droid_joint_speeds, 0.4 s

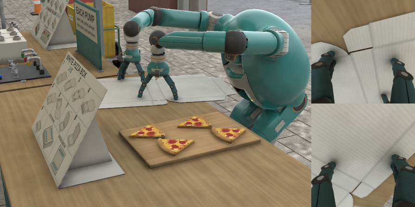R joints 126 48 -82 73 -81 88 -60, 622 -96 17, 2 1 -100, 38 -93 0, 126, tips 0 -75 145, 12 75 146, -12 75 146. L joints 127 55 -86 81 -78 86 21, 600 129 17, 0 0 -100, 85 -53 0, 126, tips 0 76 145, 12 -74 147, -12 -74 147. Torso joints 303. Base. Camera 1320 1635 647, -40 -84 -37, -90 43 0

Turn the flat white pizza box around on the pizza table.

[0.03, 0.07, -0.06, 0.35, 0.04, -0.08, 0.44, 0.00, 0.000, -0.002, 0.003, 0.000, 0.000, 0.000, 0.000, 0.000, 0.000, -0.03, 0.17, 0.01, 0.24, -0.01, -0.02, -0.10, 0.00, 0.000, 0.000, 0.000, 0.000, 0.002, 0.001, 0.000, 0.002, 0.000, 0.002, 0.000, 0.000, 0.000]
